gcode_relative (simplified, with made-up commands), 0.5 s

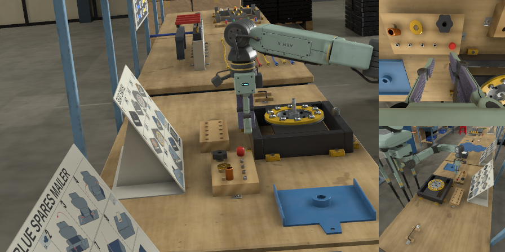R 760 146 130, -1 -1 -100, 0 -100 1, 34. Base. Camera 856 1699 614, 4 -96 -29, -100 -1 -9

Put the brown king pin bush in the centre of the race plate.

G91 G1 X49.5 Y115.9 Z-12.9
